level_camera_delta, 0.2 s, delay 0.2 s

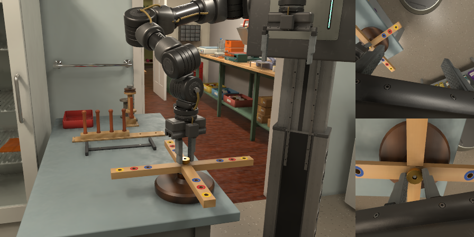R 27 376 902, 0 100 0, 87 0 50, 28. L 300 85 921, 0 100 0, 87 0 -50, 110. Base. Camera 1300, 0 27 96, 100 -1 0

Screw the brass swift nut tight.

R500500500500488500511 L500500500 B500500500
